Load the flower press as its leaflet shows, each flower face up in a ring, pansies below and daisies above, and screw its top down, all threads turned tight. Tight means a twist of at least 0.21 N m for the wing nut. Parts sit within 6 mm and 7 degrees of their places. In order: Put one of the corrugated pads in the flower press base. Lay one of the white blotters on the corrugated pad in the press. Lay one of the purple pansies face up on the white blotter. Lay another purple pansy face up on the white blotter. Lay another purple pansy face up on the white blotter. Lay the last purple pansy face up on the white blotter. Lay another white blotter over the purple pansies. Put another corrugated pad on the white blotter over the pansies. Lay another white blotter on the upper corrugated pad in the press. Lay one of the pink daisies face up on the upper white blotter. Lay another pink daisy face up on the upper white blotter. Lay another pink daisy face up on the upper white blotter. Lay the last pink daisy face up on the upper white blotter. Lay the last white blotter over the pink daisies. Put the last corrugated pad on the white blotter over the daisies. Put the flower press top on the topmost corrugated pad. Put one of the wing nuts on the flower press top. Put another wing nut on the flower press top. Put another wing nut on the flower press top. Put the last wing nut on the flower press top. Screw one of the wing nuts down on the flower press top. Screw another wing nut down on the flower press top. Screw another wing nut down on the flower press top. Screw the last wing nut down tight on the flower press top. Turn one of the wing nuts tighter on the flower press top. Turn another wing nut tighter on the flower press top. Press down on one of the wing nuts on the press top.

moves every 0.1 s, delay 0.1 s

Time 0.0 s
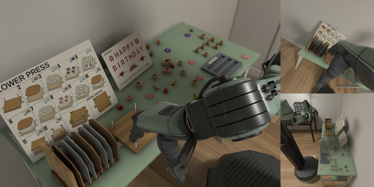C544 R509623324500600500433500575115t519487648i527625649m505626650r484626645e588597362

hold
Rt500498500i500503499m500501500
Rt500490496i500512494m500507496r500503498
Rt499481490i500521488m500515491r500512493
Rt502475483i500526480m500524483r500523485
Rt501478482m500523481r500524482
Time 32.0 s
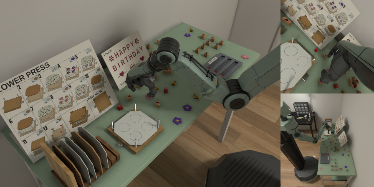C544 R501683440511599501417509555036t521520636i520596644m508553590r486548580e590676426

R518496550499493498500t501504496i501497492
R518497549499493498500i501496495
R519497549498493498500t500503498i500500501
R520496549498493499500t499498499i500499498
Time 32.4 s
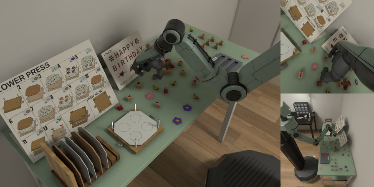C544 R510681465514599499411513544027t522525629i522589631m508553590r486548580e593678441

R521497549499494499500t499497502i500501500
R522498548500494499500t500501500i501496498m500500499r500501499
R524498547500494500500t501500500i500500499m500499500r501500500
R525499546499494501500t500501500i500499500
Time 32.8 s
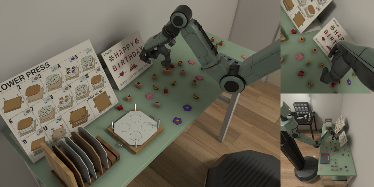C544 R518680484515599500408514536028t521524629i522588631m508553589r486548579e596678450

R527500546499493501500t501500500i500501500r500500501
R528500545500493501500t500501500
R528501544500494501500
R529502544500495501500
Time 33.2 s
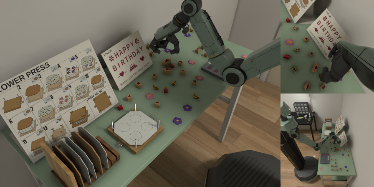C544 R530680504513599500404513526027t522524629i522588630m508552590r486548580e603678462

R529502544500495501500
R529503544500494501500
R528504544500494501500
R527505545501495502500
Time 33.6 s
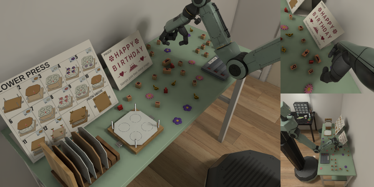C544 R543682523511599501402511517026t522525629i522588630m508552590r486548580e610677472

R527506546501496502500
R526507545500495502500
R525507545501495502500
R526507545501495502500
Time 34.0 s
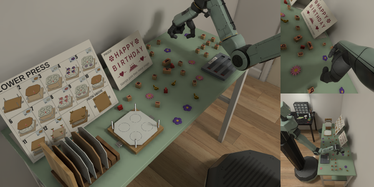C544 R556685546508600502401507508026t522525629i522588630m508552590r486548580e618672485

R526507545501495502500
R525508546501496502500
R525509546502496502500
R524509545502495502500
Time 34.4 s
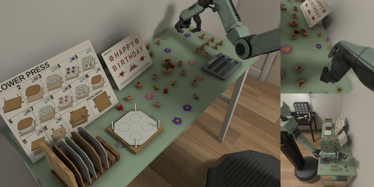C544 R567689567504600503400504501026t522525629i522588630m508552590r486548580e624665497

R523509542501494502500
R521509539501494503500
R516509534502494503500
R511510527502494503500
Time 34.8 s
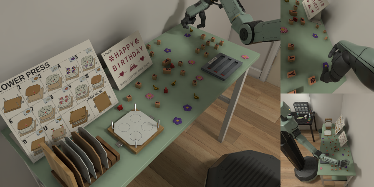C544 R576693584500600504400500492026t522525629i522588630m508552590r486548580e628652508

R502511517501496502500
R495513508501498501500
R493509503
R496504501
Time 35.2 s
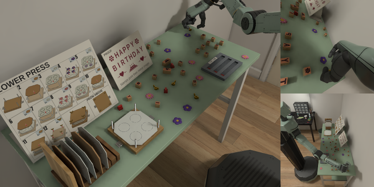C544 R575698589498600504401498487026t522525629i522588630m508552590r486548580e629646513

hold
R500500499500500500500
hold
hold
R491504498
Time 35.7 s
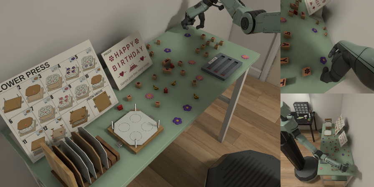C544 R575698589498600504401498487026t522525629i522588630m508552590r486548580e628646513

R484509496
R485515496
R491519497
R496517499
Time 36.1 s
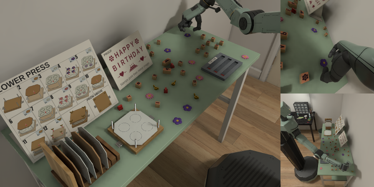C544 R570702588498600504401498487026t522525629i522588630m508552590r486548580e626646512

R499513500
R500506500
R500502500
hold
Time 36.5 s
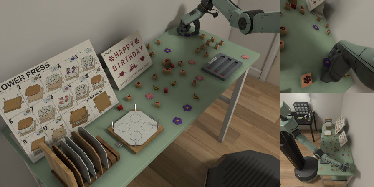C544 R569708587498600504401498487026t522525629i522588630m508552590r486548580e625646512

hold
R500501500t500502500i500498500
R500502500t500505500i500495501
hold
Rt500504500i500495501
Ri500495500
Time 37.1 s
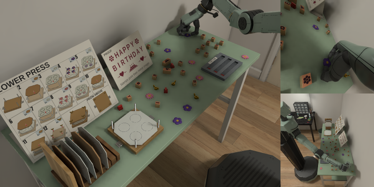C544 R569708587498600505401498487021t522528629i522585630m508552590r486548580e625645512

Rt500502500i500495500
Rt500502500i500495500
Rt500499500i500499500
R501500500t500500499i500498499m500500497r500500497
R501497500m500499496r500500496
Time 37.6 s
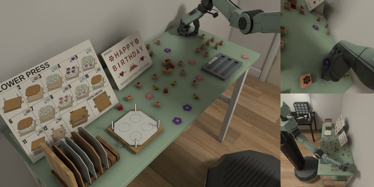C544 R569708587497600505401498487017t522530629i523581631m508552590r486548580e625645512

R500492500t501503499i501497499
R500488500m500500496r500500496
R500486500
R500485500t500502499m500501497r500501497
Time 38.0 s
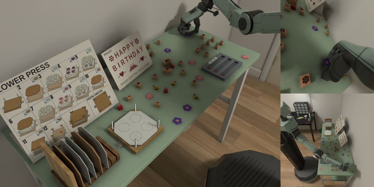C544 R569705587498600505401498487016t523530629i523580630m508551585r486548576e625646512

R500488500i500497499m500501498r500501498
R500492499m500501498
hold
R500499500
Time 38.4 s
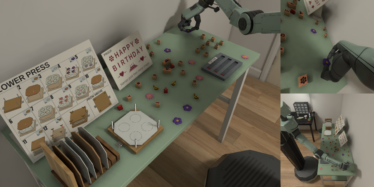C544 R569699587498600505401498487017t523531629i523580631m508553582r486549573e625646512

hold
hold
hold
R493497487499498500500
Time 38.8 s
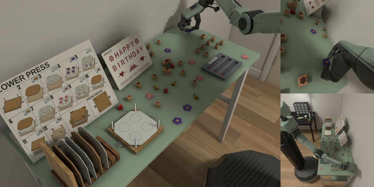C544 R569699587498600504401498487017t523531629i523580631m508553581r486550572e625646512

R485494473499496500500
R479493462499495499500
R476492456498495499500
R475494453498494499500
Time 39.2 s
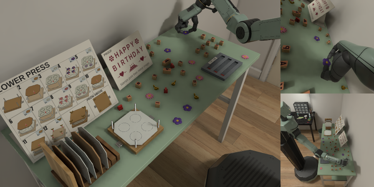C544 R561696572498600503402499481017t523531629i523580631m508553581r486550572e621656503

R475495453498494498500
R476495453497494498500
R476495452497495499500
R476496451498495500500
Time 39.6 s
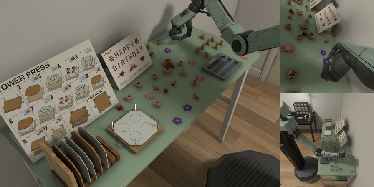C544 R552694554500600501404500473017t523531629i523580631m508553581r486550572e617663495

R476497451499495499500
R476497451499495499500
R477496452498494499500
R477496452498494500500
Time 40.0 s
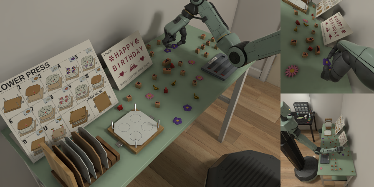C544 R540692530501600500406501465017t523531629i523580631m508553581r486550572e611671482

R478497452499495500500
R478497451499496499500
R478497451499495499500
R478497451499495500500
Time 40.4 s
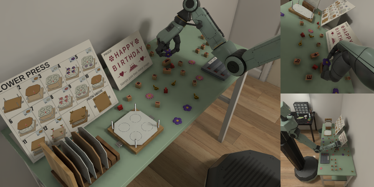C544 R530691508502600500409502458017t523531629i523580631m508553581r486550572e607675472

R478497452499495500500
R479497452499495500500
R479496452499495500500
R479497451499496500500
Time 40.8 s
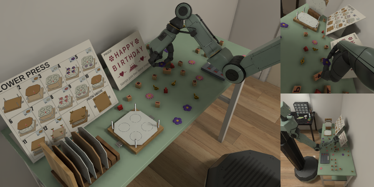C544 R522689489503600500412502452017t523531629i523580631m508553581r486550572e603677465

R479497451499496501500
R480497451499495501500
R480497451499495501500
R480498451500496501500
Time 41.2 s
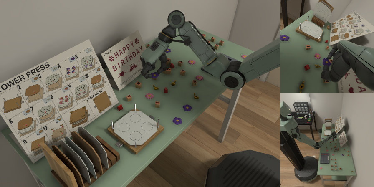C544 R513688468502600499416502446017t523531629i523580631m508553581r486550572e599678456

R481499450500496501500
R481500450500496502500
R481501451500496502500t499501500i501496499
R482503450500496502500
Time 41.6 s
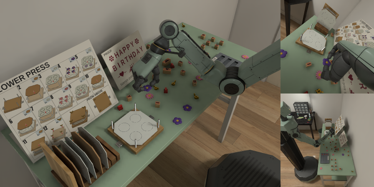C544 R504688446501600500419501441017t523531629i523580631m508553581r486550572e594677447

R482505451500496503500
R481508452500496503500
R482512457501496503500
R487519471501496503500
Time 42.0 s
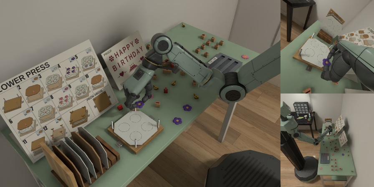C544 R495692422498600502424499436017t522531629i523580631m508553581r486550572e590677435

R492524485501497503500
R497523495
R500517499
R500508501
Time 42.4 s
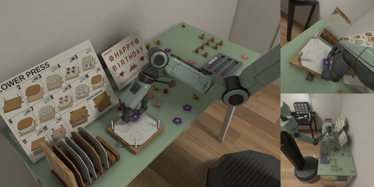C544 R493700418496600503425499433017t522531629i523580631m508553581r486550572e592678433

hold
hold
Ri500498499
Rt500501500i500499500
Rt500499500i500501500
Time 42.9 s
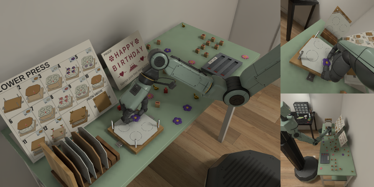C544 R493701418495600502425498434017t522530630i523580630m508553581r486550572e593679433

R500501500
Rt500498500i500501500
Ri500502500
Rt500497500i499504500
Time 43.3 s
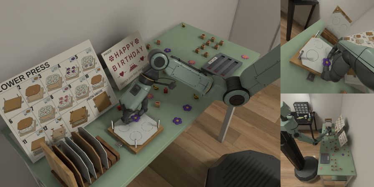C544 R493702418495600502425498434019t522529630i523581631m508553581r486550572e593679433

Rt500495500i499507500m500500504r500499504
Rt500496499m500499506r500499505
Rm500500506r500499506
R500498500m500500504
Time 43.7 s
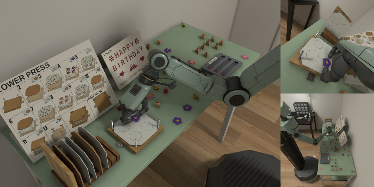C544 R493702418495600502425498434027t522524629i522588631m508552587r486548577e593679433

R501488502500501500500r500500502
R502478507499503499500m500500502r500500501
R506474522499505499500
R511476538499506498500
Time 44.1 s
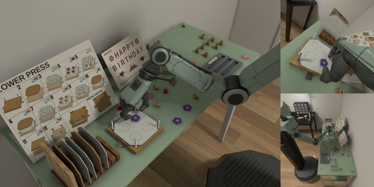C544 R494694422496600502423498437027t522524629i522588631m508552589r486548579e592678435

R515482547498507498500
R517488551499506498500
R518494552500506497500
R518497551500506497500
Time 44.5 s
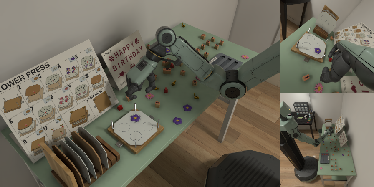C544 R500688441498600500417498444027t522524629i522588631m508553590r486548579e593678442

R519498551500506498500
R520499551500506498500
R520501552500506498500
R520501551500506499500
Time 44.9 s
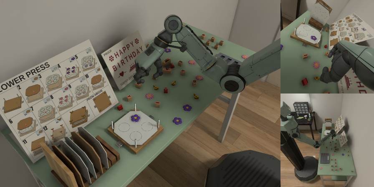C544 R509687463501600500412500452027t522524629i522588631m508553590r486548579e597678451

R521502550501506499500
R522503550501506499500
R522503550501506500500
R522503549501507500500
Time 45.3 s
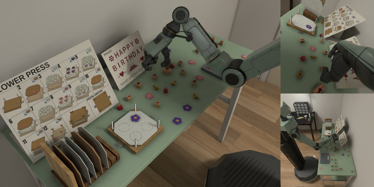C544 R518688486501600500408501460027t522524629i522588631m508553590r486548579e601678460

R522503549501507500500
R523503549501507501500
R523504549502507501500
R523504549502507500500
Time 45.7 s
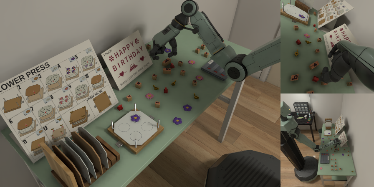C544 R529690510500600501404500471027t522524629i522588631m508553590r486548579e609677471

R522504549501507500500
R522504550502507501500
R521506549502508501500
R520506548502508501500
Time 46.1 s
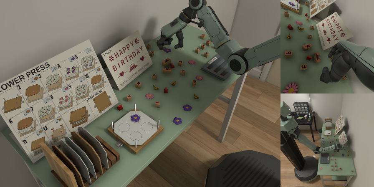C544 R539692532499600502402499482027t522524629i522588631m508553590r486548579e613674480

R516507544502509501500
R511509537502509501500
R502511524502506500500
R495512511502503500500
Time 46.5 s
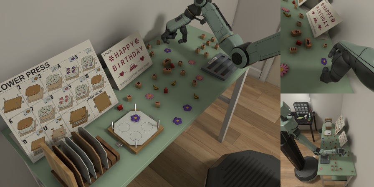C544 R544696549498600504400498493027t522524629i522588631m508553590r486548579e616671485

R494508502
hold
hold
R500500500
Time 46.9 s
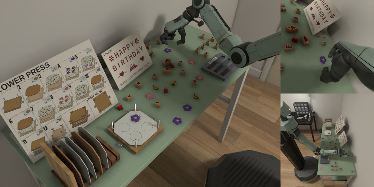C544 R542698549498600505400498494027t522524629i522588631m508553590r486548579e616671485

hold
hold
hold
R491504498
R483509496
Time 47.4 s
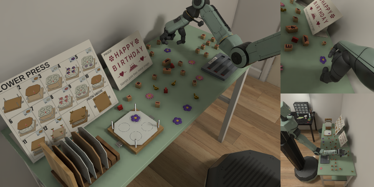C544 R542698549498600505400498494027t522524629i522588631m508553590r486548579e616671485

R484515496
R490519497
R496518498
R499513499
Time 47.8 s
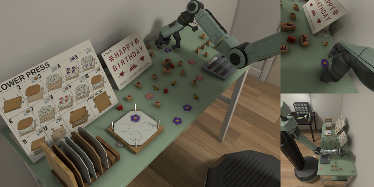C544 R536706548498600505400499494027t522524629i522588631m508553590r486548579e613671484

R500507500
hold
hold
Rt500502500i500498500
Rt500505500i500495500
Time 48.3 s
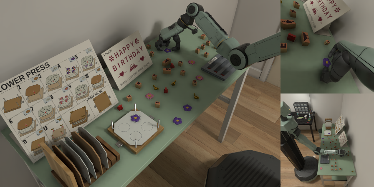C544 R536708548498600505400498494027t522524629i522588630m508553590r486548579e614672483

hold
Rt500504500i500495500
Rt500503500i500496501
R500501500i500496501
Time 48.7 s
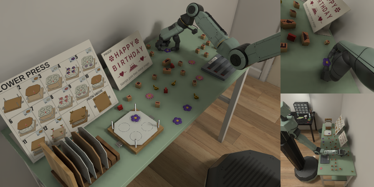C544 R536708548498600505400498494019t522529629i523582630m508553590r486548579e614672483

Rt500502500i500496501
Rt500498500i500499500
Rt500501499i500498499m500500498r500500498
Rm500499496r500500497
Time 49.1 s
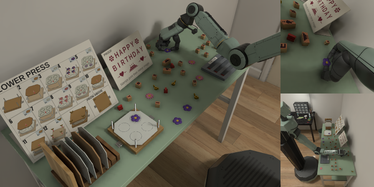C544 R536708548498600505400498494018t522529629i523580630m508553590r486548579e614672483

Rt500503499i500497499r500500496
Rm500500496r500500496
Rm500500496
Rr500501497
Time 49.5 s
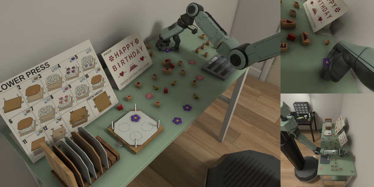C544 R536708548498600505400498494017t522530629i523580630m508552585r486548575e614672483

Rm500501497
hold
hold
R500499500
R500496500
